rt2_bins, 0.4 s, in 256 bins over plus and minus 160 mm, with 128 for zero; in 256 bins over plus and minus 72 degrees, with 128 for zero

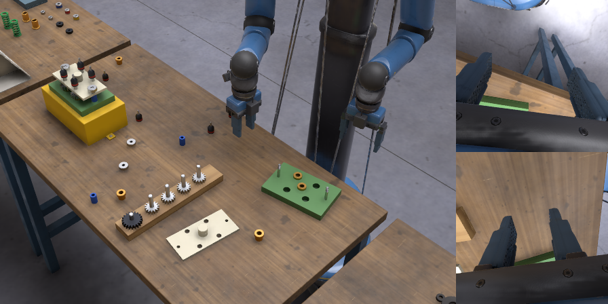R 359 -95 95, 0 1 -100, -97 25 1, 42. L 223 213 96, 0 0 -100, 0 100 0, 94. Base. Camera 1477 577 1215, -61 -40 -68, -55 84 0

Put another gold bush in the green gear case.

0 115 52 124 128 128 108 140 128 128 128 128 128 128 0 128 128 128
